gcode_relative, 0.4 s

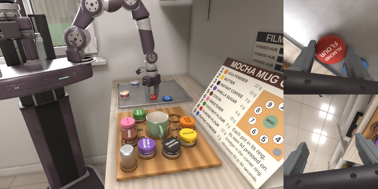R 345 -58 330, 0 0 -100, 0 100 0, 94. L 230 489 35, 0 1 -100, -10 100 1, 58. Base. Camera 893 -67 436, -74 54 -41, 61 79 -5

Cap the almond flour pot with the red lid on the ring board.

T1 G91 G1 X-0.2 Y-0.4 Z0.0
T2 G91 G1 X-58.1 Y-39.0 Z33.5 A-0.1 B-0.3 C-2.6 S47.9
